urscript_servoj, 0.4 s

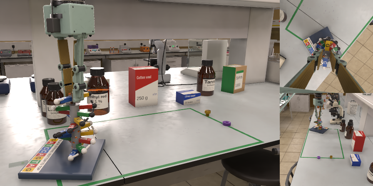R joints 24 55 55 0 70 129, 961 -409 1118, 0 0 -100, -46 89 0, 29. Torso joints 219. Base. Camera 1090 321 1296, -41 -88 -24, -91 42 1
servoj([0.4146, 0.9670, 0.9608, 0.0006, 1.2150, 2.2505])
rq_move(213)
set_torso([0.219])
set_base([0.000, 0.000, 0.0000])

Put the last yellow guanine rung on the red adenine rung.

servoj([0.4146, 0.9694, 0.9664, 0.0008, 1.2059, 2.2504])
rq_move(255)
set_base([0.000, 0.000, 0.0001])
